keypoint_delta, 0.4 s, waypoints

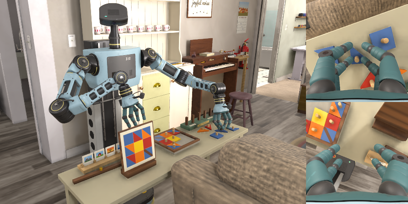R -81 473 1134, 33 93 -15, -43 0 -90, 69, tips 19 -43 131, 19 43 131, -19 43 131, -19 -43 131. L 401 592 1336, 14 93 -33, -92 0 -38, 17, tips 19 17 131, 19 -16 131, -19 -16 131, -19 17 131. Base. Camera 1407, 0 31 95, 100 0 0

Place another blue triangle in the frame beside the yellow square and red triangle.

R500500501501500503497500495i500500500m500501500r500500500 L501501500513500506483501493t500492500i500510500m500507500r500494500 B500500500
